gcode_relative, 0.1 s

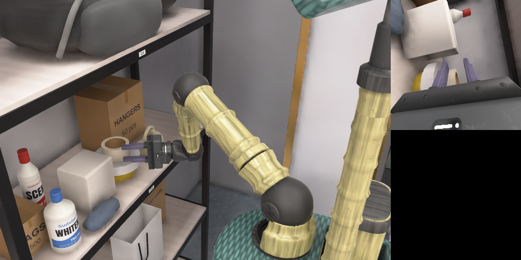R 632 -191 1203, 87 49 -1, 1 0 100, 36. Camera -38 691 1887, 37 -79 -48, -91 -42 0

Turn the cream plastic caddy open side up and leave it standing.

G4 P0
